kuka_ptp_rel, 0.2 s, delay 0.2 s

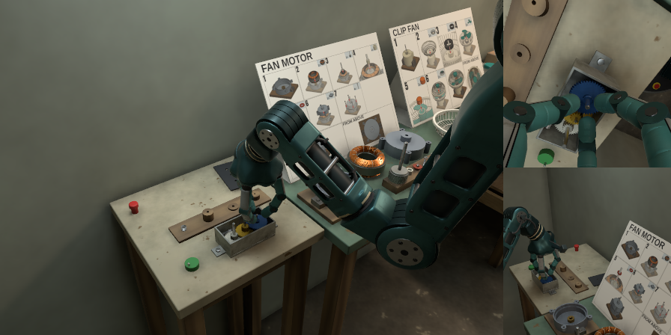R joints -21 7 123 -19 -94 -157, 427 98 64, 0 0 -100, -99 15 0, 18, tips 0 -17 152, 15 9 152, -15 9 153. Torso joints 704. Base. Camera -24 519 606, 61 -55 -57, -68 -74 -1

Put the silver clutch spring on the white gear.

PTP_REL {A1 -0.17, A2 0.65, A3 -0.36, A4 -0.11, A5 -0.32, A6 0.02}
